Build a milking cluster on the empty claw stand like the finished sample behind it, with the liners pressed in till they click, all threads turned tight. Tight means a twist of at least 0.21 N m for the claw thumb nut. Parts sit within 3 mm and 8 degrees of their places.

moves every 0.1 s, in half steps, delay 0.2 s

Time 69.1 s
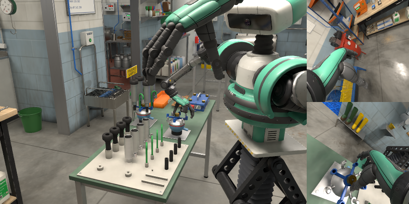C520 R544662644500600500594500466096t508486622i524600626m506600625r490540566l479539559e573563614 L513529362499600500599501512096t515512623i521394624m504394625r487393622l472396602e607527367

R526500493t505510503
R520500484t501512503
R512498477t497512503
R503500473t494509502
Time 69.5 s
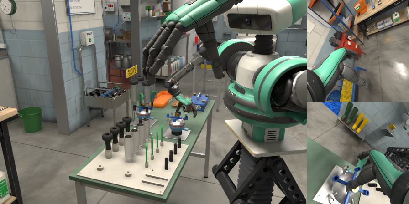C520 R548662645500600500594500466096t522485622i524600626m506600625r490540566l479539559e575561614 L514529362499600500599501512096t515512623i521394624m504394625r487393622l472396602e607527367

R492500476t491505501
R481500478t488503500
R474502485t486499499
R470502495t488494499
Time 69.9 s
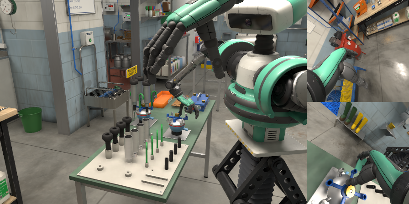C520 R550662641500600501594500465086t525499625i524600626m506600625r490540566l479539559e576558615 L514529362499600500599501512096t515512623i521394624m504394625r487393622l472396602e607527367

R472502506t491489498
R477500516t497486497
R486500525t502487497
R497500527t506489498
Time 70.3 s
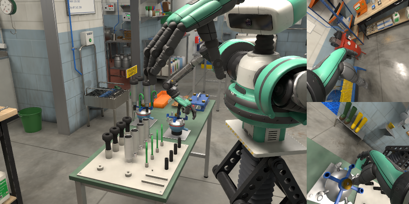C520 R545662639500600500594500466083t508502626i524600626m506600625r490540566l479539559e574561614 L514529362499600500599501512096t515512623i521394624m504394625r487393622l472396602e608527367

R510500525t509493499
R517500521t509498501
R523500512t509503502
R527498503t508506503
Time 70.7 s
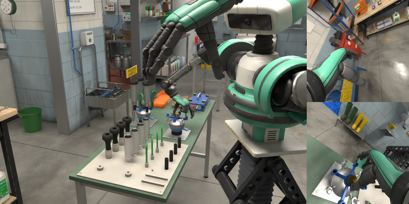C520 R544662644500600500594500466096t508486621i524600626m506600625r490540566l479539559e573563614 L514529362499600500599501512096t515512623i521394624m504394625r487393622l472396602e607527367

R526498493t506510504
R523500484t502512504
R515500476t498513504
R503500473t494511503
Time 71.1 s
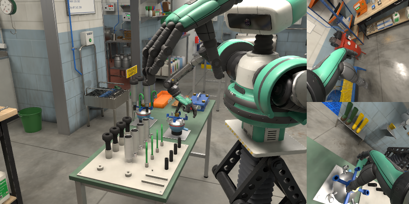C520 R548662645500600500594500466096t520484622i524600626m506600625r490540566l479539559e574561614 L514529362499600500599501512096t515512623i521394624m504394625r487393622l472396602e607527367

R490500475t491508501
R481502478t489504500
R475502484t488499499
R473502494t491494498
